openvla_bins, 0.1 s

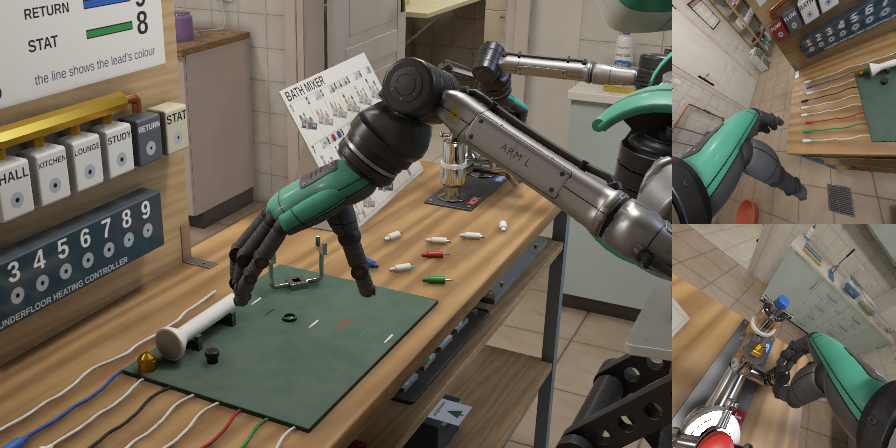R 339 -166 1911, 0 93 36, 55 -30 78, 26, tips 13 26 124, 23 67 125, 6 67 125, -10 40 59, -21 40 54. L -29 59 879, 0 93 37, 100 1 -1, 96, tips 15 12 123, 21 -106 124, 4 -106 125, -13 -107 122, -28 -104 102. Base. Camera 648, 0 -93 -36

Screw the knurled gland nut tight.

128 128 127 128 161 141 29 128 128 128 128 128 128 128 128 128 128 128 128 128 128 127 128 128 128 128 128 128 255 128 128 128 128 128 128 128 128 128 128 128 128 128 128 128 128 128 128
